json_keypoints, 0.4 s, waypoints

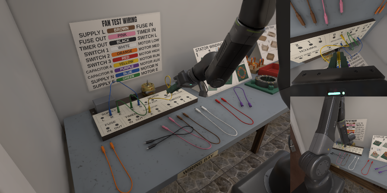R 580 31 973, 65 41 -64, -18 90 40, 11. Base. Camera 30 431 1335, 78 -38 -49, -48 -88 -9
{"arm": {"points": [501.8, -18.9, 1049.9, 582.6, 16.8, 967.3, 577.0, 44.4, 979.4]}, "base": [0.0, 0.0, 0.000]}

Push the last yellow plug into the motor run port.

{"arm": {"points": [598.7, -25.2, 1040.9, 662.8, 38.5, 961.4, 650.0, 53.3, 965.3]}, "base": [0.2, -0.7, 0.000]}
